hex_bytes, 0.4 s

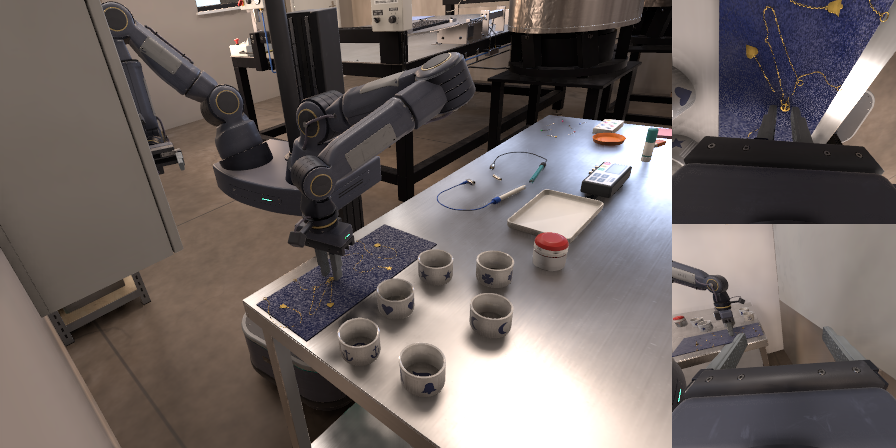R -476 341 964, 40 7 -91, -92 -2 -40, 110. L -68 524 740, 3 100 7, -83 -1 55, 20. Camera 545, -5 49 87, 99 11 0

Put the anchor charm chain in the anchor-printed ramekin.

8008008008008008000007D37FA80282E8CA94DD16
